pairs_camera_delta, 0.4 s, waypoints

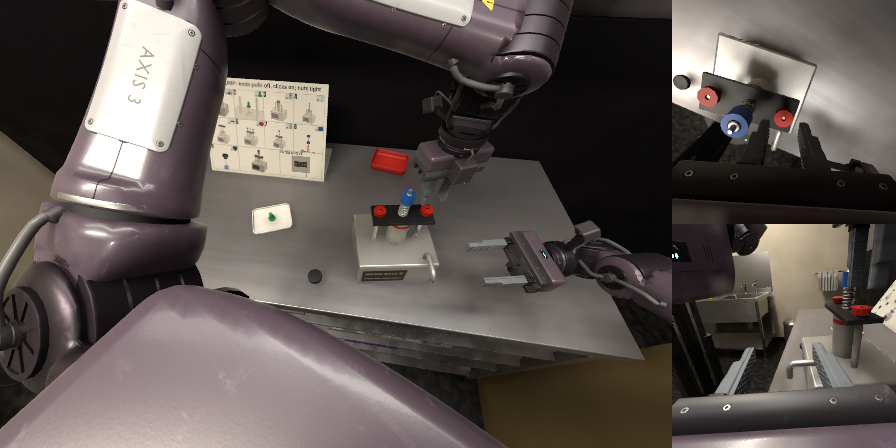R 280 77 466, -100 6 0, -5 -81 59, 64. L 194 -55 480, 1 59 81, 97 -20 14, 32. Base. Camera 605, 0 -59 -81

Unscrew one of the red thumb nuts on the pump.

R: position x=+0 y=+0 z=+0 | L: position x=+0 y=+20 z=+27 rotation rx=-0.1 ry=-0.2 rz=-0.1 | base forward=+0 left=+0 turn_left=+0.0
